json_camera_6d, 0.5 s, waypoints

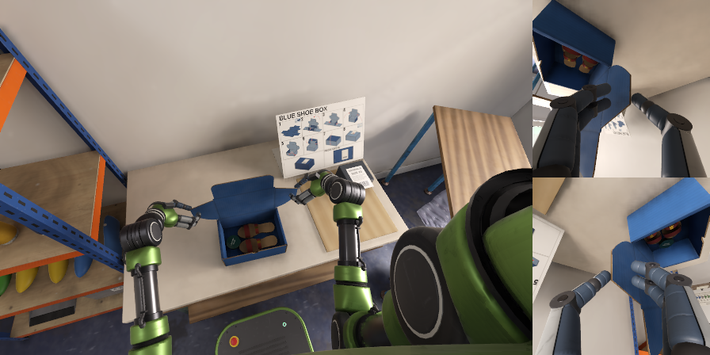R 109 50 889, -61 28 74, -31 78 -54, 28, tips 0 -23 145, 12 22 147, -12 21 147. L -256 121 843, 47 8 88, -69 -59 42, 28, tips 0 23 146, 12 -22 147, -12 -21 146. Base. Head -16 56. Camera 972, 0 -56 -83
{"right": {"position": [0.109, 0.050, 0.889], "rotation": [0.729, 0.559, 0.395, -0.306, 0.782, -0.544], "gripper": 0.028, "thumb": [0.000, -0.023, 0.145], "index": [0.012, 0.022, 0.147], "middle": [-0.012, 0.021, 0.147]}, "left": {"position": [-0.256, 0.121, 0.843], "rotation": [-0.553, 0.802, 0.227, -0.688, -0.593, 0.419], "gripper": 0.028, "thumb": [0.000, 0.023, 0.146], "index": [0.012, -0.022, 0.147], "middle": [-0.012, -0.021, 0.146]}, "base": [0.000, 0.000, 0.000], "head": [-0.281, 0.977]}

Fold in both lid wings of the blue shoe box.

{"right": {"position": [0.101, 0.054, 0.898], "rotation": [0.727, 0.560, 0.397, -0.306, 0.782, -0.543], "gripper": 0.028, "thumb": [0.000, -0.024, 0.145], "index": [0.012, 0.022, 0.147], "middle": [-0.012, 0.023, 0.147]}, "left": {"position": [-0.250, 0.121, 0.854], "rotation": [-0.553, 0.801, 0.229, -0.688, -0.594, 0.416], "gripper": 0.028, "thumb": [0.000, 0.023, 0.145], "index": [0.012, -0.022, 0.146], "middle": [-0.012, -0.022, 0.146]}, "base": [0.000, 0.001, 0.000], "head": [-0.263, 0.983]}
